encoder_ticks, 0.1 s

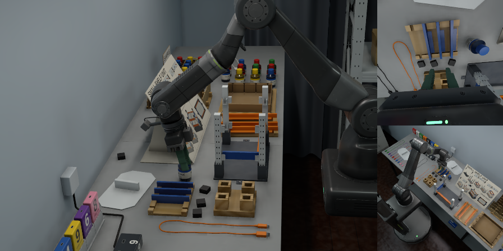R joints -8 52 76 2 64 7, 578 12 126, -21 0 -98, 0 -100 0, 28. Torso joints 526. Base. Camera 283 1454 936, 17 -89 -42, -98 -17 -5
1959,2643,2912,2070,2775,2124,28,526,0,0,2048

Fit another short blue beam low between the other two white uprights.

1966,2705,2872,2070,2749,2117,28,526,0,0,2048
